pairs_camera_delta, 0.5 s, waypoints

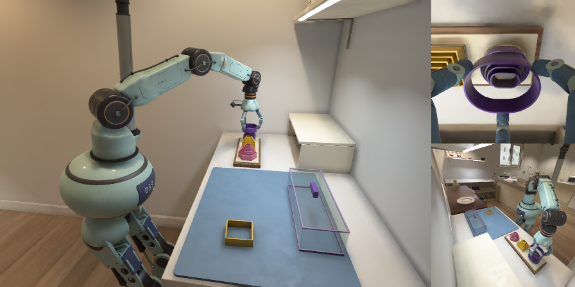R 179 -94 1302, 1 93 37, 64 -29 71, 80, tips 0 -48 146, 41 24 147, -42 23 147. Base. Camera 525, -2 -92 -38

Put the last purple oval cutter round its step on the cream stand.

position x=+2 y=+23 z=+11 rotation rx=+0.4 ry=+0.1 rz=-0.4 grip=-15 thumb thumb_x=+0 thumb_y=+4 thumb_z=+0 index index_x=-5 index_y=-3 index_z=-1 middle middle_x=+6 middle_y=-3 middle_z=+0 | base forward=+0 left=+0 turn_left=+0.0
